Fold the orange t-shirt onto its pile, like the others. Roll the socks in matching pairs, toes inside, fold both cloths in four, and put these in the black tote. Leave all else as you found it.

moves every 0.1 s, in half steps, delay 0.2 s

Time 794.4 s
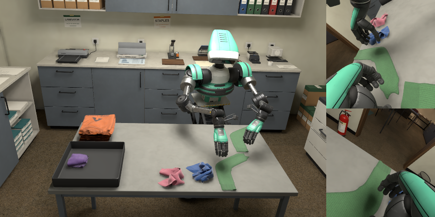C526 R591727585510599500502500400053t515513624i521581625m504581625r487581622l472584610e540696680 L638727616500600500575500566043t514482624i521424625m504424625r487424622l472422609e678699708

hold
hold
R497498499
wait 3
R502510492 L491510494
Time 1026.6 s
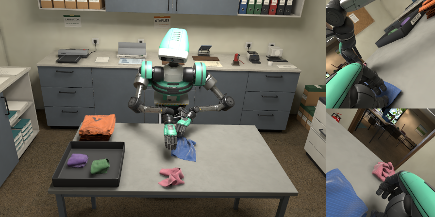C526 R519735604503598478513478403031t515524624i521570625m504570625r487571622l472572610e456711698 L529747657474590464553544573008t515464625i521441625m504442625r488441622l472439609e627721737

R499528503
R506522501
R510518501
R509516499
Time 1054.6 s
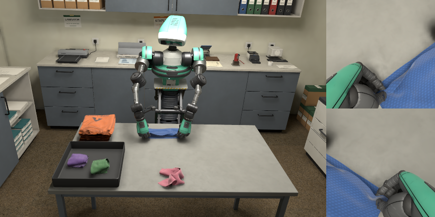C526 R479744657521580556518553417000t515548621i521558626m504556625r487551622l473554609e455676732 L532745660475581553511448584000t516455622i518442626m504446625r487451622l472449609e570678735

R500498493477500497500t500487502i500504500m500503500r500504500l500505500 L500498496478502502500t499511502i502496499m500495500r500495500
R501500494478500499500t500491501i500507501m500506500r500507500l500507500 L500498496478500502500t500510501i501492500m500493500r500492500l500493500
R501498494478498499500t500499500i500502500m500502500r500503500l500503500 L500500496478500499500t500502500i500498500m500499500r500497500l500496500
R501498494477498497500t500496500i500506500m500506500r500507500l500507500 L500498496478502499500t500505500i499494501m500494501r500492500l500492500
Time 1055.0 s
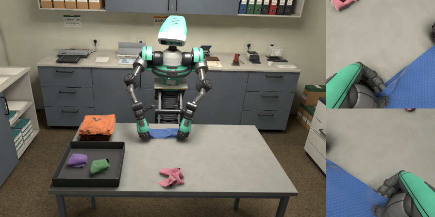C526 R480745655522588541519538409016t515530625i521561625m504561625r487561622l472563609e441683738 L532746659475589539512463592015t515468625i521439625m504439625r487440622l472438609e583689740

R500498496477500497500t500500499i500501500m500502500r500502500l500502500 L498498497478502499500t500501500i500498500m500498500r500497500l500497500
R501498497477500497500t500494500i500506500m500506500r500506500l500506500 L498498497477500500500t500506500i500494500m500493500r500493500l500493500
R501498497477498497500t500498500i500501500m500502500r500501500l500501500 L500500496477500500500t500501500i500499500m500499500r500499500l500499500
R502498496477498497500t500494500i500506500m500506500r500506500l500506500 L500498496478500499500t500506500i500494500m500494500r500494500l500494500
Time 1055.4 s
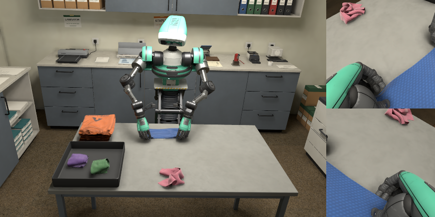C526 R480745654522594527520522405023t515528624i521566626m504566625r487567622l472569609e433686743 L531746657476594524513479597023t515472625i521434625m504434626r487433622l472431609e589694744

R501498494478500499500t500498500i500502500m500502500r500502500l500502500 L499498494478500499500t500502500i500499500m500499500r500499500l500499500e522508512
R500500493478500499500t500495500i500505500m500505500r500505500l500505500 L500500493478500499500t500505500i500495500m500495500r500495500l500495500
R500498493478500499500t500498500i500502500m500501500r500501500l500502500 L500500493478500499500t500501500i500499500m500499500r500499500l500499500
R501498494480500498500t500496500i500504500m500504500r500504500l500504500 L500498496480500498500t500504500i500496500m500496500r500496500l500496500
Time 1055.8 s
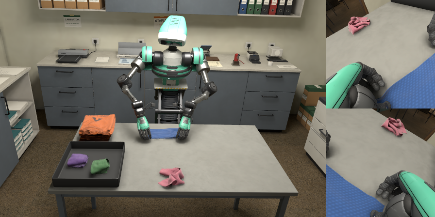C526 R480745652523597513521508403033t515523624i521571626m504571625r487572622l472573609e430687747 L531746655476597510513493599032t515477625i521429625m504429626r487429622l472427609e593696746

R501494497483500499500 L499494498483500499500
R501482502491500501500m500502500r500502500 L500482500490500499500
R501466502497500502500 L501466502496500498500
R499456503499500503500 L500454504
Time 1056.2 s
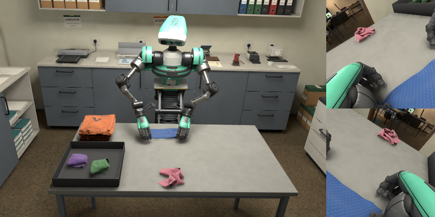C526 R480744650523597499521493403040t515519624i521575626m504575625r487575622l472577610e426689750 L531745654477597496513507599039t515480625i521426625m504426626r487425622l472423609e596698749

R500452504501498502500 L500450507502502499500
R500448512504496502500 L498448513503504498500
R500448519507494503500 L497450518506506499500
R501446528508494502500e478472502 L496448528508508498500
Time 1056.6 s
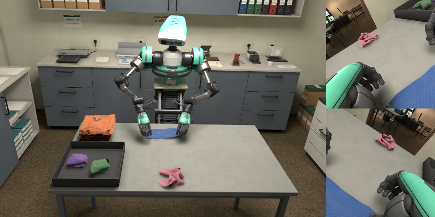C526 R481736651522598497522492403041t515519624i521575626m504575625r487576622l472578609e424687750 L531737654478597494514509599041t515481625i521425625m504425626r487424622l472423609e598697748

R502446534507494500500 L497446533508508498500
R500454531506494501500 L497454530506506499500
R500466523 L497466523504504500500
R500482512503498501500 L498484513
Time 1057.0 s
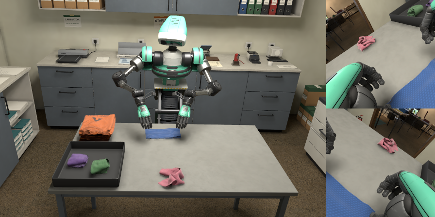C526 R481725657520598503526497403041t515519624i521575626m504575625r487576622l472578609e419682751 L531726660480598500519504598041t515481625i521425625m504425626r487424622l472423609e601694747

L500496504
hold
hold
R495500503497496499500i500499500l500499500 L497500502500508500500t500502500i500498500m500498500r500499500l500498500
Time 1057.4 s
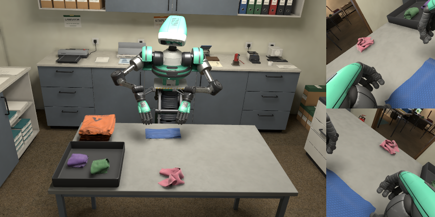C526 R481720660520598505528499404041t515519624i521575626m504575625r487576622l472578609e418680752 L530721663480598502520502598041t515481625i521425625m504425626r487424622l472423609e602693747

R489500505496494500500t500502500r500499500 L492504502499516498500
R482502509494492501500t500501500m500499500 L489506505498522497500t500504500i500496500m500496500r500496500l500496500
R478504511494490501500t500502500i500498500m500498500r500498500l500498500 L485510507497528495500t500502500i500499500m500499500r500498500l500499500
R477506512494488501500t500504500i500497500 L485512507497530495500t501505500i500496500m500495500r500495500l500495500
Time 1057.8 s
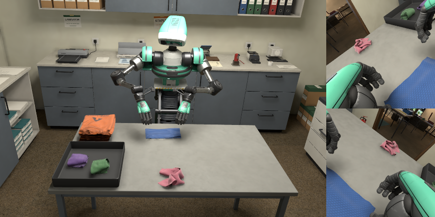C526 R479720660519598503531497405040t515519624i521574626m504575625r487575622l472577609e416680754 L529722664481598503528502596044t514483625i521423625m504423626r487424622l472421609e602692747

R478506511494488501500t500502500i500498500m500498500r500498500 L485512507497530495500t501502500i500498500m500498500r500498500l500498500e497490495
R480506513492488502500t500504500i500498500 L484512505497532495500t500506500i500494500m500494500r500494500l501496500
R480504513492488502500t499500500m500498500r500498500l500498500 L484512505497532495500t500502500i500498500m500499500r501498500l501499500
R481508514494488501500t500499500 L484516508497530495500t500506500i500494500m500494500r501494500l501497500
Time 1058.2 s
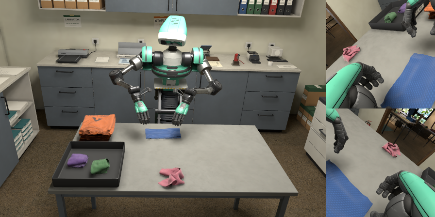C526 R475722662518598501538494408035t515522624i521572626m504573625r487573622l472575609e413680757 L527724665485599505546502589052t515486625i521420625m504420626r487419622l472417609e601691746

R481506514491488501500t500499500i500499500m500498500 L485516507497530495500t500502500i500498500m500498500r500498500l500498500
R483508515492488502500t500501500r500499500 L484516505497532495500t500506500i500494500m500494500r500494500l500495499
R483508515494488501500t500501500r500499500l501499500 L483516506497532495500t500503500i500498500m500498500r500498500
R486508516493486500500t500505499i500497499m500499499r500499500 L483516506495530496500t500506500i500495500m500494500r500495500
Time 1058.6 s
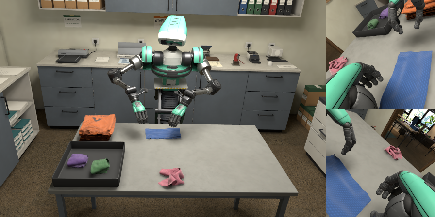C526 R471723665517598496546489412034t515522624i521571626m504571625r487572622l472574609e409679761 L524728666491599506566502575061t515491625i521415625m504415626r488414622l473414609e599690745

R485510518493486500500t500501500i500499500m500499500r500499500l500498500 L484518505496530498500t500503500i500497500m500497500r500497500
R485510518491486501500t500504499i500498500m500499500r500499500 L483518506496530498500t500504500i500496500m500496500r500496500l500498500
R485512521491484501500t500499500i500500501r500499500 L481520507496530498500t500503500i500497500m500497500r500497500l500498499
R487512524490482499500t500503500i500499500r500499500 L479524508494532499500t500503500i500497500m500497500r500497500l500496499
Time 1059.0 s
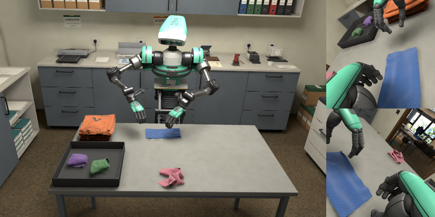C526 R467725669517598492556484419029t515525624i521569625m504570625r487570622l472572609e405679767 L520732667495600505583501556072t515497625i521410625m504410626r488409622l473410609e593690743

R488514526492482498500t500498501r500499500l500499500 L481526507494532499500t500503500i500497500m500497500r500497500l500495498
R487516524492482498500t500500501m500499500 L481526507494530499500
R488514522490482499500r500499500 L482524504493530497500t500503500i500497500m500497500r500497500l500497499
R490512518490482499500t500501500m500499500 L486524504495532496500
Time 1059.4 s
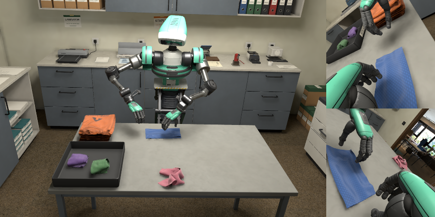C526 R464728674519597487566478428028t515526624i521568625m504569625r487569622l472571610e403678772 L515737669497600502594502534080t515500625i521406626m504406626r488405622l473405607e587691742

R493510516493482500500m500499500r500499500l500499500 L489522505496530498500
R495508510494486499500 L492522502497524499500
R498504504496492500500 L496518500497516499500
R500500500497496499500 L500516500497508499500
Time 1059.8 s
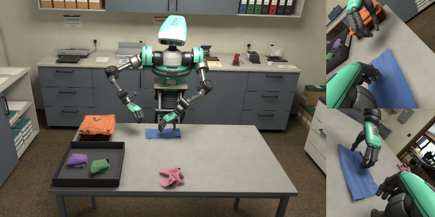C526 R463730677521596483574473438027t515526625i521568625m504568625r487568622l472571610e402679775 L513742670499600499599501515084t515503625i521403625m504404626r487403622l472402606e582690740

R501500502500498500500 L500516500
L502516499
L502514499
R500500500 L500510500
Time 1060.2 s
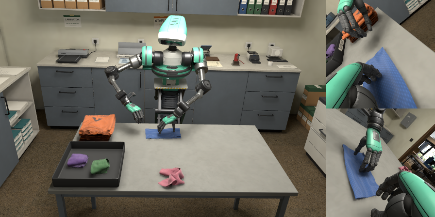C526 R462731678522596482576472441026t515526625i521568625m504568625r487568622l472570610e402679775 L512746670499600498600501507085t515503625i521403625m504404626r487403622l472403606e579690740

L498506501
hold
hold
L503504501500494500500
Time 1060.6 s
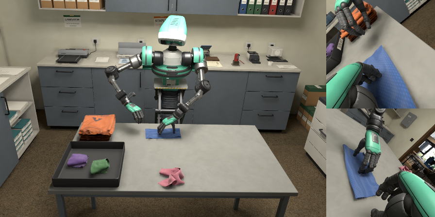C526 R462731678522596482576472441026t515526625i521568625m504568625r487568622l472570610e402680775 L512748669499600498600501507085t515504625i521403625m504404626r487403622l472403606e578690740

L504506502501486502500
L503506505501480502500t501500500
L506506506501474502500m500499499
L506506506501472502500t503499500e535514511
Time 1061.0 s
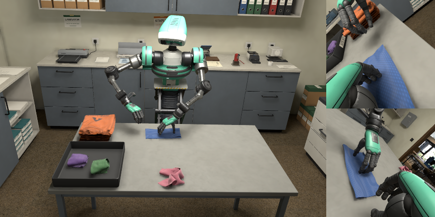C526 R462731678522596482576472441026t515526625i521568625m504568625r487568622l472570610e402680775 L512748670499600498599501516085t513504624i521403625m504403626r487403622l472403606e581692741

L506506506501472502500t504499500
L504504507501472502500
L504504507501470502500t504499500
L503504505501470502500t504499500m500501501
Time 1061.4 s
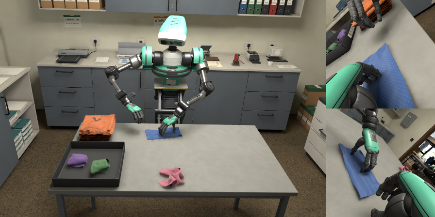C526 R462731678522596482576472441026t515526625i521568625m504568625r487568622l472570610e402680775 L513748671500600498594501535086t514503624i521403625m504402625r487403622l472403606e587694744

L503504505501472502500
L504504507498472501500t503500500
L504504507498472501500
L504504507501472502500
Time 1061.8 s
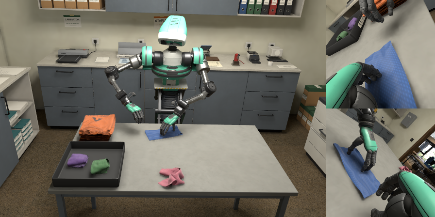C526 R462731678522596482576472441026t515526625i521568625m504568625r487568622l472570610e402680775 L514748671500600497584502554085t516503624i521403625m504403626r487403622l472403606e591696746

L504506507501472502500
L506506506501470502500t501500501
L504506507501470502500
L505506509498472501500
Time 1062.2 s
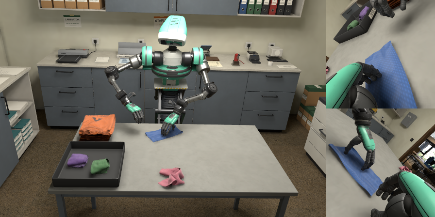C526 R462731678522596482576472441026t515526625i521568625m504568625r487568622l472570610e402680775 L514748672500600498573502568085t516503624i521403625m504403626r487403622l472403606e593698748

L506506510498472501500
L505506511500472500500
L505508511501470502500
L503506512499470503500
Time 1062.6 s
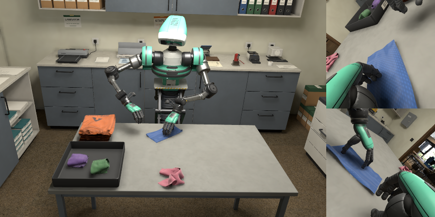C526 R462731678522596482576472441026t515526625i521568625m504568625r487568622l472570610e402680775 L516748674500600497558502582085t515503625i521403625m504403626r487403622l472403606e594701750

L504506514498472501500e502512511
L505508516500472500500
L507508515500472500500
L505508516500472500500
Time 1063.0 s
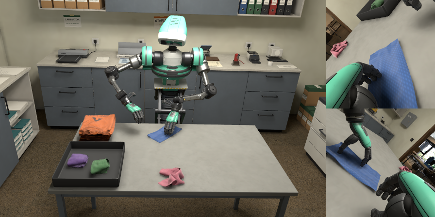C526 R462731678522596482576472441026t515526625i521568625m504568625r487568622l472570610e402680775 L516748676500600497539502592085t515503625i521403625m504403626r487403622l472403606e593703752

L504508518498472501500
L504508521498472501500
L504508521500474500500
L503508524500480500500
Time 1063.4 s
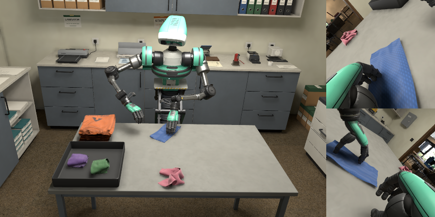C526 R462731678522596482576472441026t515526625i521568625m504568625r487568622l472570610e402680775 L517748680500600497518503598084t515503625i521403625m504403626r487403622l472403606e591706755

L503508531498484501500
L503510536498484501500
L504510537500484500500t502502499
L501510532500488500500
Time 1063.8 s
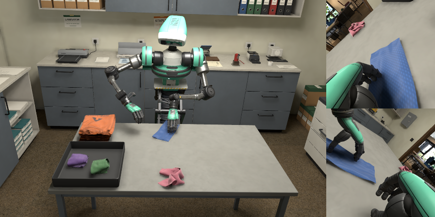C526 R462731678522596482576472441026t515526625i521568625m504568625r487568622l472570610e402680775 L518748684500600497506503600084t515502625i521403625m504403626r487403622l472403606e591708757

L500510523499492498500
hold
L501508506500498500500
Lt501502500
